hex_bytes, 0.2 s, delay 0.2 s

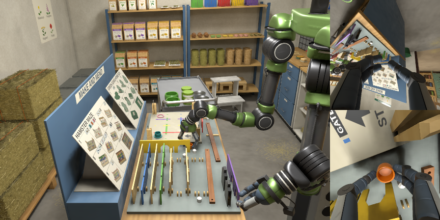R 104 811 1333, 3 100 -1, 95 -3 -30, 35, tips 0 -27 145, 12 26 147, -12 26 147. L 213 592 641, -46 73 50, -67 8 -73, 13, tips 0 15 146, 12 -14 146, -12 -15 147. Base. Camera 1710, -2 40 91, 100 4 0

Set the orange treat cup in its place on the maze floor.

7FA808808800800800E098008137F98007E27F58007E87F7800800800800800800E57800800800800800800800800800800800800
